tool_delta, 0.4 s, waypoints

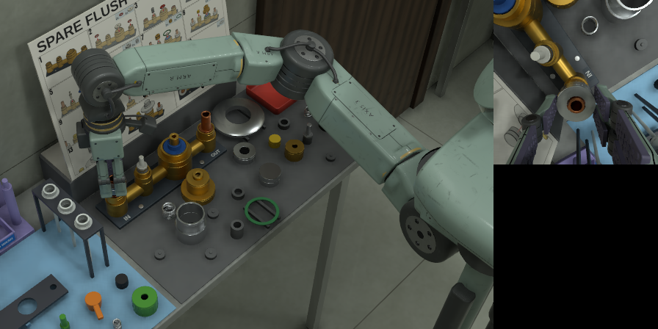R -199 1143 937, 0 100 1, 17 1 -99, 43. Camera 1246, 3 76 65, 100 -4 0

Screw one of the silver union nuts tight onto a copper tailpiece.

R500500525500500500490
